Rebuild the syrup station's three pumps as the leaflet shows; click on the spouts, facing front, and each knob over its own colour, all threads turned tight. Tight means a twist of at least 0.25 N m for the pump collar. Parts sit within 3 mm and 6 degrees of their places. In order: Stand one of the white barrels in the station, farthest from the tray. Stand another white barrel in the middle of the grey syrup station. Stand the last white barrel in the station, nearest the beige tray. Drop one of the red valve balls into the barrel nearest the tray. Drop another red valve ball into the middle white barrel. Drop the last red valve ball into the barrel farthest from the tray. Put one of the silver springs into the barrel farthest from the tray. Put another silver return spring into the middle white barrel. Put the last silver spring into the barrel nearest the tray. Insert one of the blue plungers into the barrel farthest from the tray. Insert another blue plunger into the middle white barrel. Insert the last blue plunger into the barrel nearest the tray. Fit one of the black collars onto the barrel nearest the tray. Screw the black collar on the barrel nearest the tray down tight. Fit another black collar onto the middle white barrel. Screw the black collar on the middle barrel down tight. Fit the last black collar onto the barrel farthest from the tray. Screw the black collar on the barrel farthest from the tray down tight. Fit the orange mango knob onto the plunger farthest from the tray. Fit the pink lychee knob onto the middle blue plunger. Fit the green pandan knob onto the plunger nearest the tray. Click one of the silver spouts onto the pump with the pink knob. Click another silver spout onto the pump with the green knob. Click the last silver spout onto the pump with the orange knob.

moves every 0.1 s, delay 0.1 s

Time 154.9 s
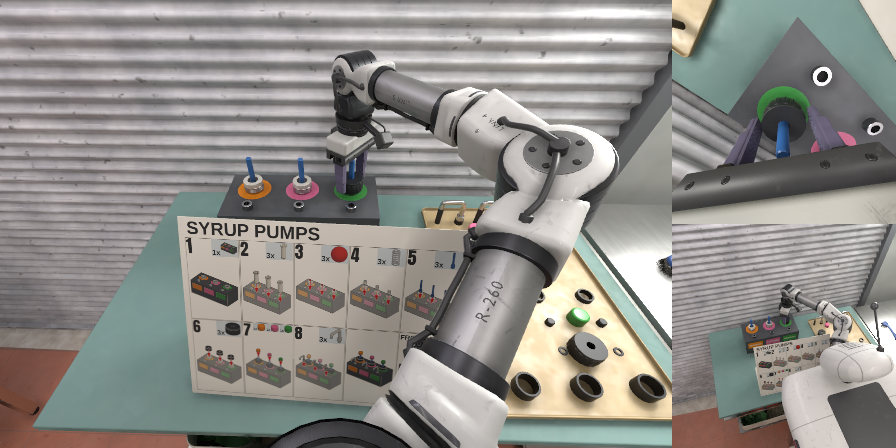C544 R510607387500600500438500421060e555548308

R500500500500468500500
R500500500500452500500
R500500500500447500500
R501500500501446499500
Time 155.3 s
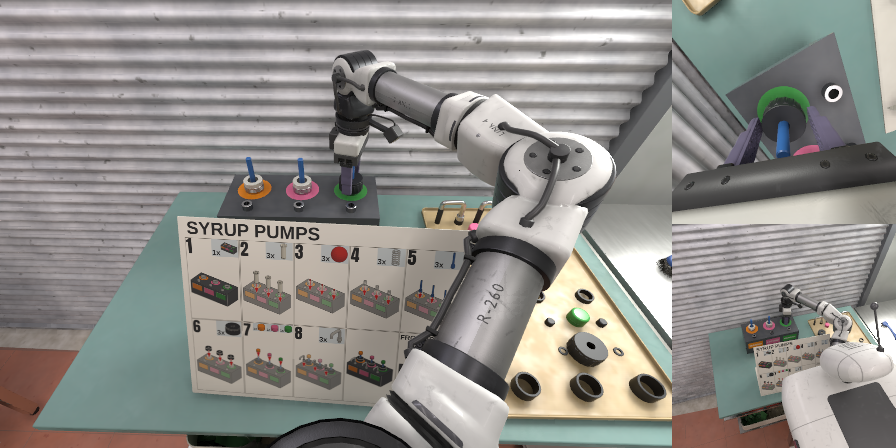C544 R510607387500600500481500402060e556550308

R500501500501446500500
R500500500500445500500
R500500500500445500500
R500500500500446499500
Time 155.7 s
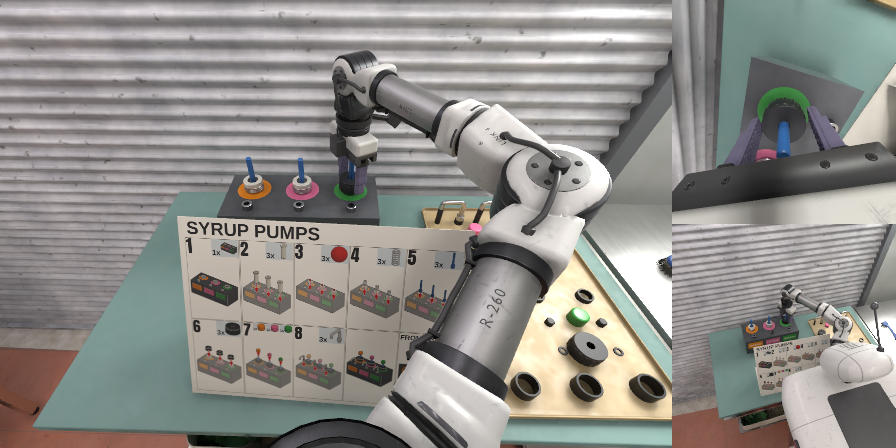C544 R511607387500600500555500417060e557553309

R500500500500446499500
R500500500500446500500
R500500500500446500500
R500500500500446500500
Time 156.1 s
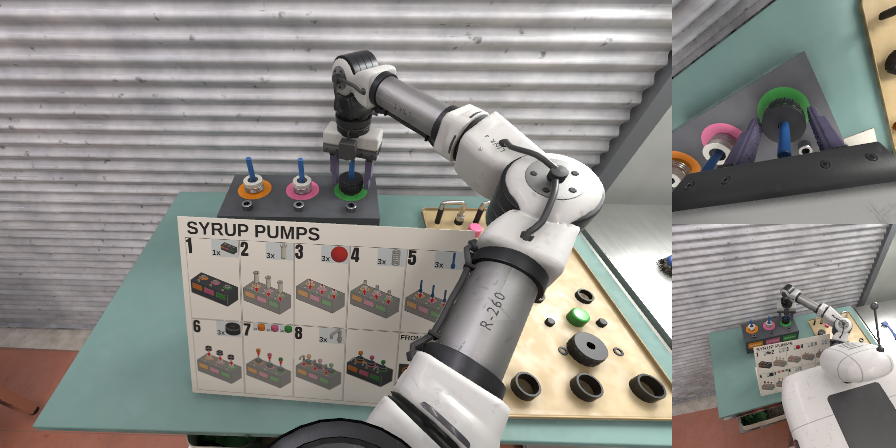C544 R511607387500600500598500478060e558556310

R500500500500445500500
R500501500500445500500
R500500500500446500500
R500500500500446500500
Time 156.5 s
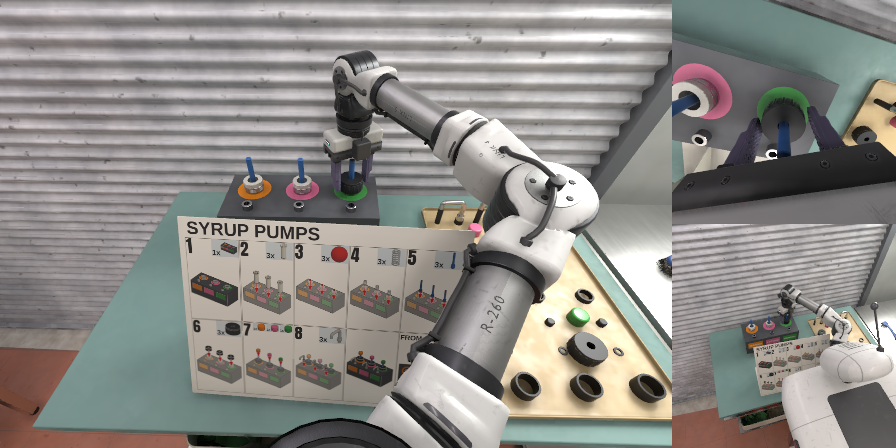C544 R511607387500600500585500553060e558559310

R500500500500446499500
R500500500500446499500
R500500500500445500500
R500500500500445500500
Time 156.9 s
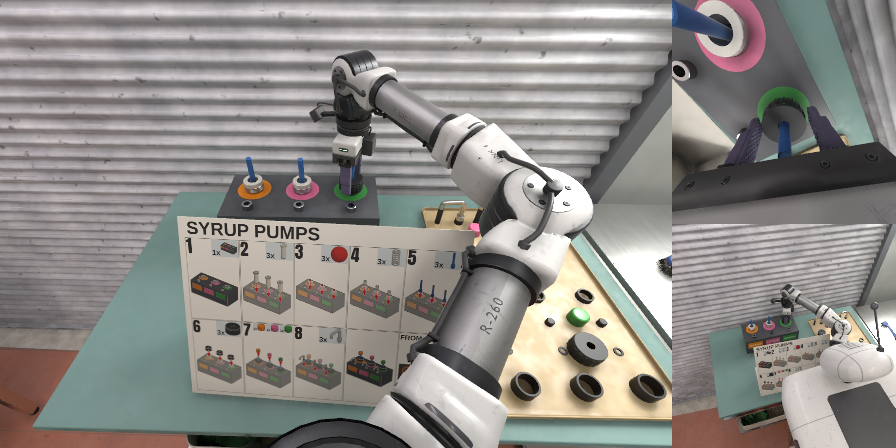C544 R511607387500600500525500597060e558561311

R500500500500446500500
R500500500500446500500
R500500500500446500500
R500500500500446500500
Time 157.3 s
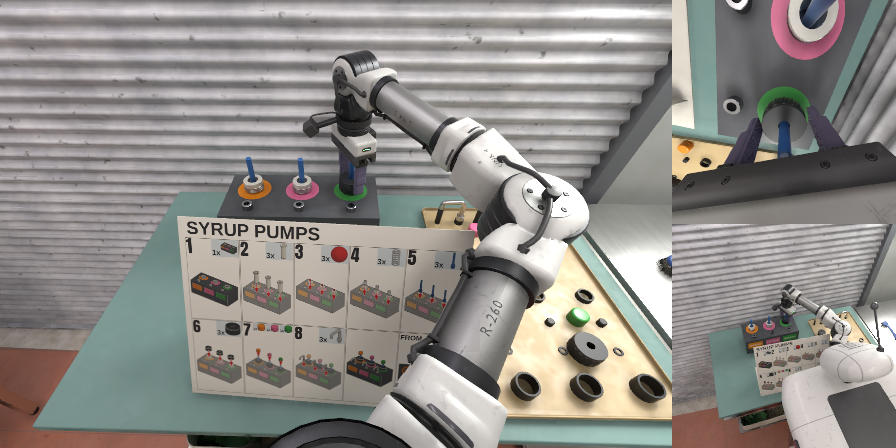C544 R511607387500600500450500587060e559563311

R500500500500446499500
R500500500500457499500
R500500500500477500500
hold
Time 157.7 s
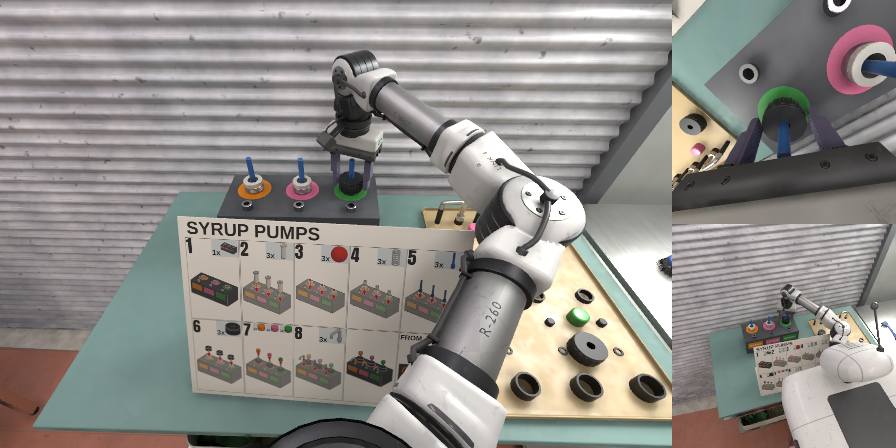C544 R510607387500600500407500538060e559565311

hold
R500500500500501500460
R500500500500500500460
R500500500500500500460
hold
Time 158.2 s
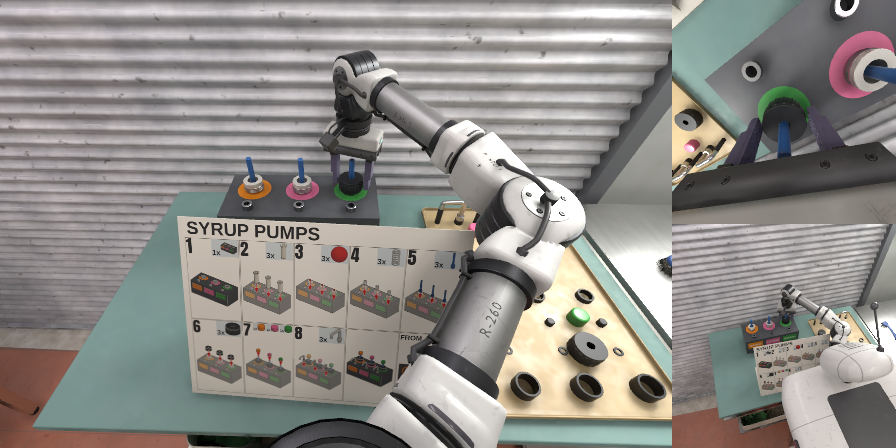C544 R511607387500600500407500536060e559565311

hold
R500500500500500500490
R500500500500513500490
R500500500500535500490e500501500
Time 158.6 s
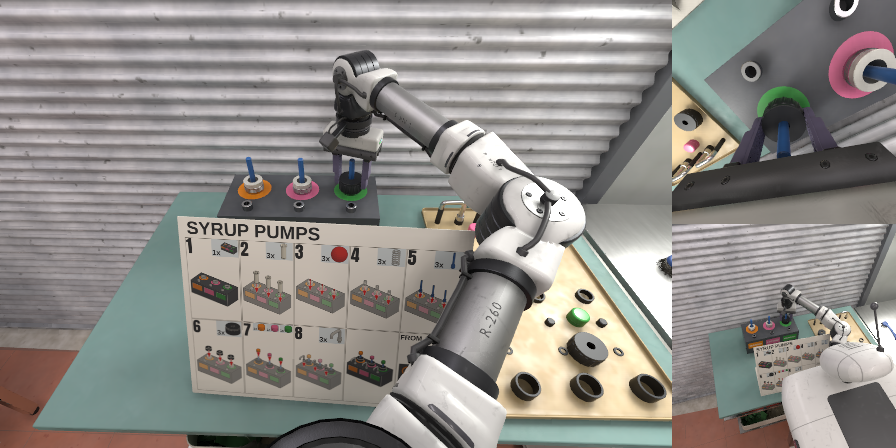C544 R510607387500600501407499537050e559565311

R500500500500552500500
R500500500500558500500
R500500500500558500500
R500500500500559500500
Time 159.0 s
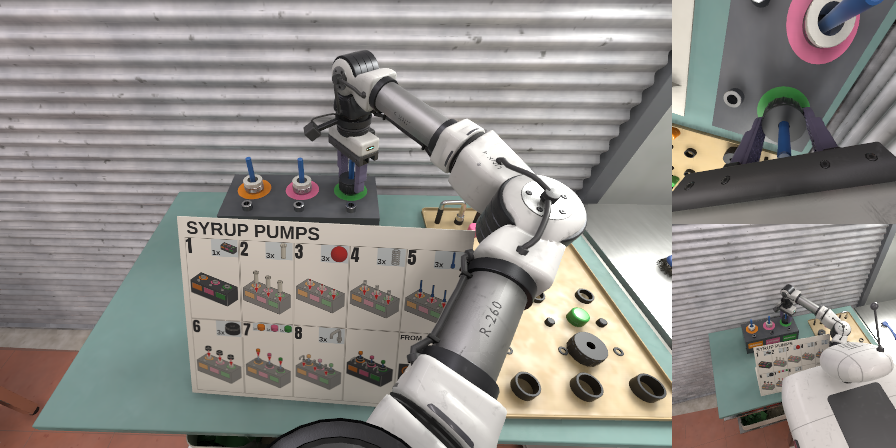C544 R510607387500600501454500589050e559564311

R500500500500559501500
R500500500500559501500
R500500500500559501500
R500500500500559501500
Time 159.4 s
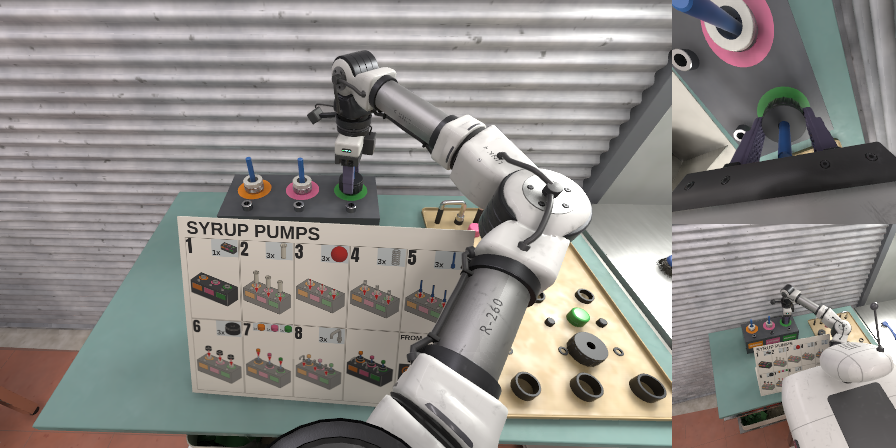C544 R511607387500600500535500594050e558562311

R500500501500559501500
R500500501500559501500
R500500501501559501500e500498500
R500500501501559501500
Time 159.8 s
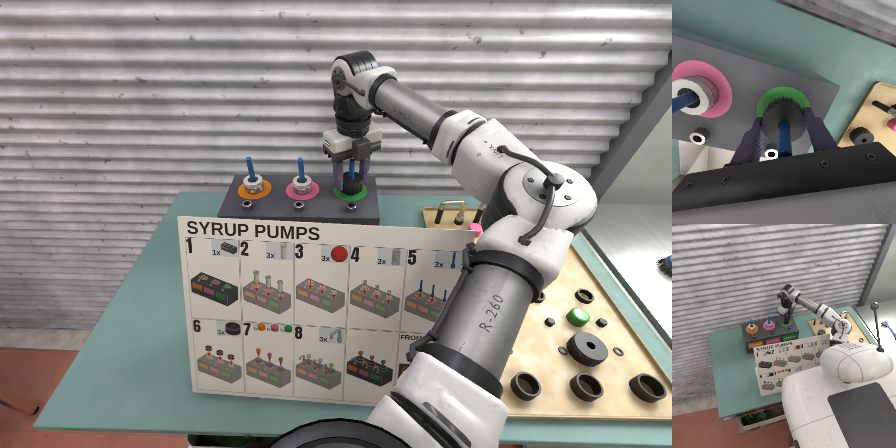C544 R511608387501600500593499537050e558559310

R500500501501559501500
R500500501501559501500
R500500501501559501500
R500500501501559500500
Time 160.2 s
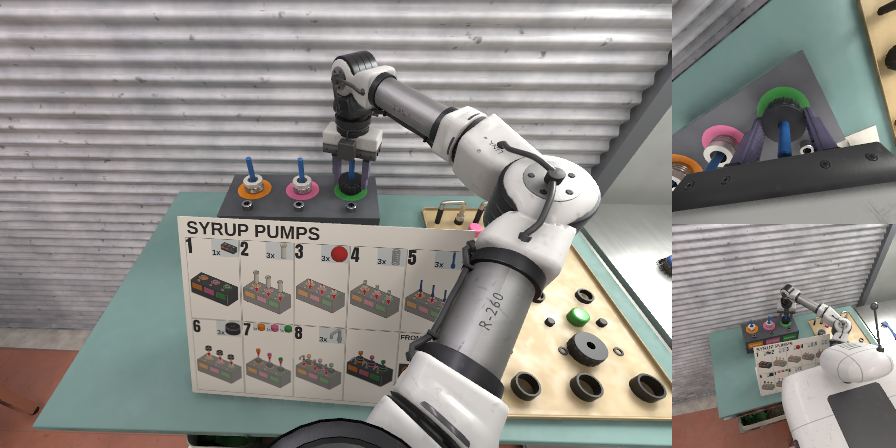C544 R510608387500600499590499456050e558557310

R500500501501559500500
R500500501501559500500
R500500501501559500500
R500500501501559500500
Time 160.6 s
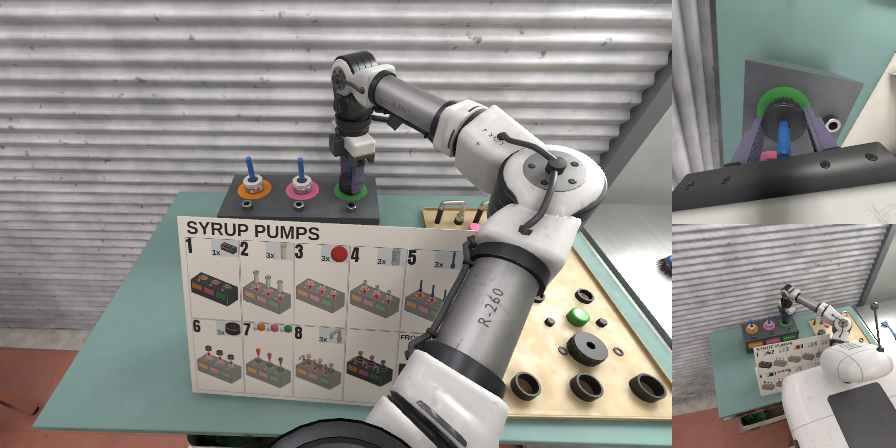C544 R510608387500600499528499404050e557554309

R500500501501559500500
R500500500501559500500
R500500500501546500500
R500500500501524499500
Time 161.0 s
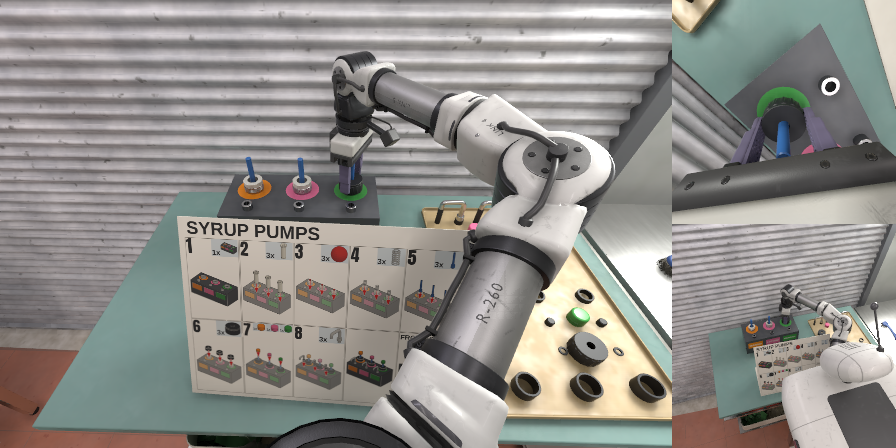C544 R510608387500600499449499414050e556550308

hold
R500500500501501499500
hold
hold
R500500500501500499510
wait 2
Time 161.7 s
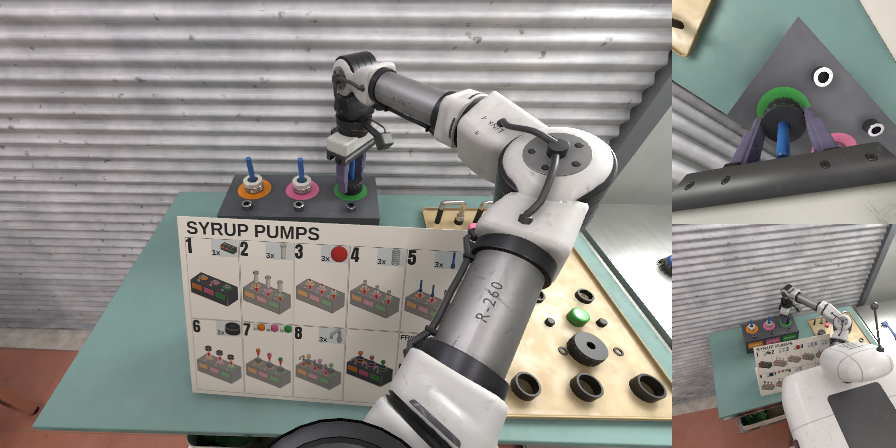C544 R510608387499600499438499421050e555548308

hold
hold
hold
R501500500500487500500
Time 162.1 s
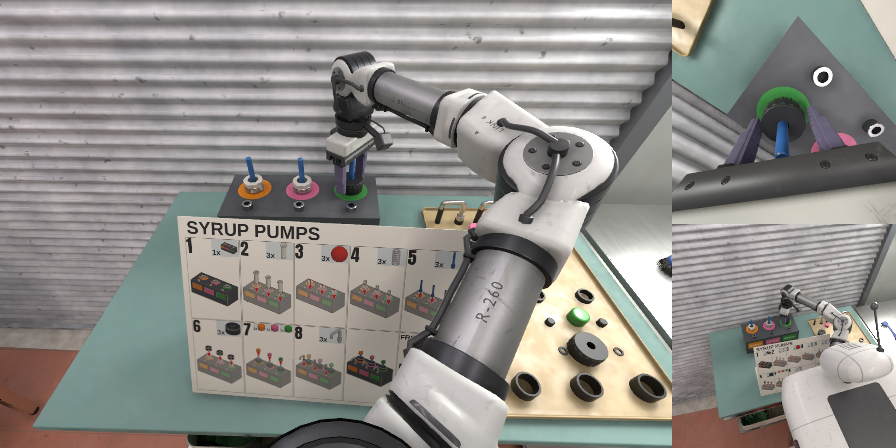C544 R510608387500600500439500421060e556548308

R500500500500465500500
R500500500500448500500
R500500501500442500500
R500500500500442500500
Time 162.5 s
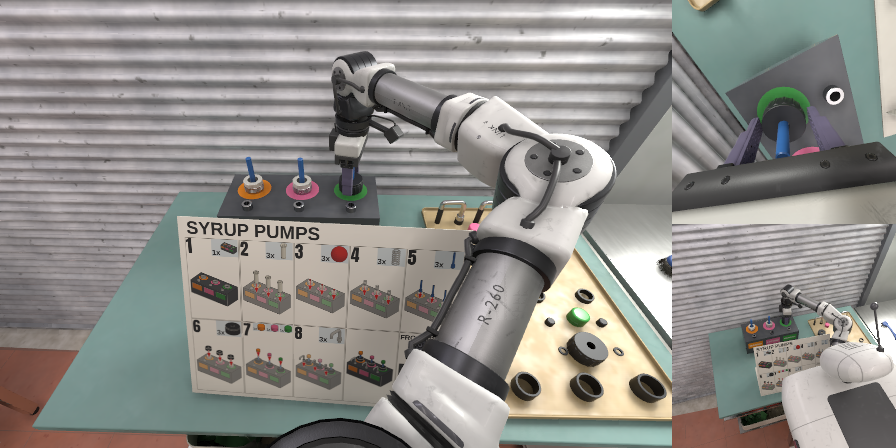C544 R511608387500600500486500401060e556550308

R500500500500441500500
R500500500500441500500
R500500500500441499500
R500500500501441499500
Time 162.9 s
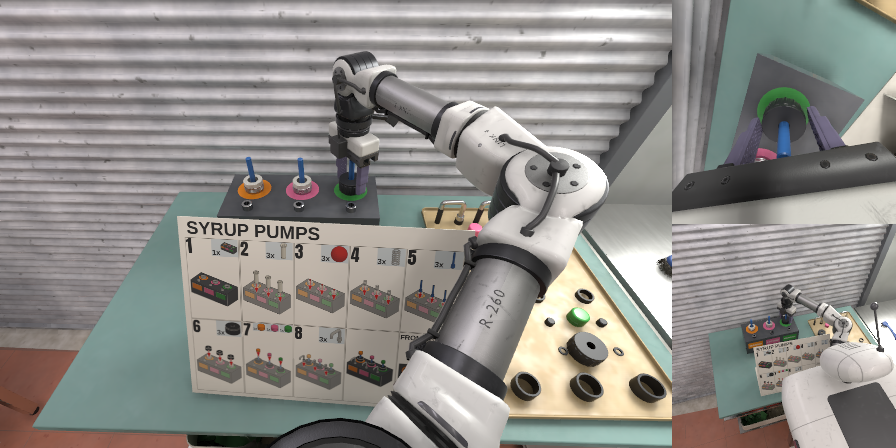C544 R511608387500600500564500423060e557554309

R500500500500441500500
R501500500500442500500
R500500500500442500500
R500501500500441500500
